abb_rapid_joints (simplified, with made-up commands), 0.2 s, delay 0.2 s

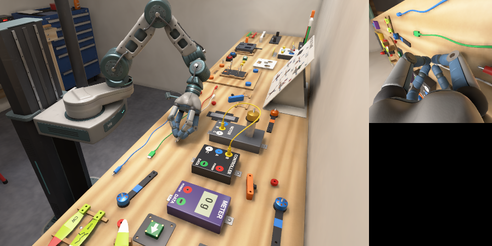R joints -53 36 35 116 56 38 -52, 468 -19 42, -12 -72 -68, 78 36 -52, 10, tips 0 -12 155, 18 0 156, 0 17 156, -12 0 155. Torso joints 576. Base. Camera 677 -719 570, -22 81 -55, 96 26 1
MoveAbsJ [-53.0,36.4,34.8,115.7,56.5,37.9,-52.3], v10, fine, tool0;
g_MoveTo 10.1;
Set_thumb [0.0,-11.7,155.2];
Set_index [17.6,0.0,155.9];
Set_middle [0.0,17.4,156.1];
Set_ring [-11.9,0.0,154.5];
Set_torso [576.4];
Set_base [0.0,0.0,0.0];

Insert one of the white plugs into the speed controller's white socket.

MoveAbsJ [-52.6,38.0,33.2,118.0,55.7,34.5,-51.1], v80, fine, tool0;
g_MoveTo 8.4;
Set_thumb [0.0,-12.4,156.2];
Set_index [15.3,0.0,155.8];
Set_middle [0.0,15.2,156.1];
Set_ring [-13.6,0.0,155.5];
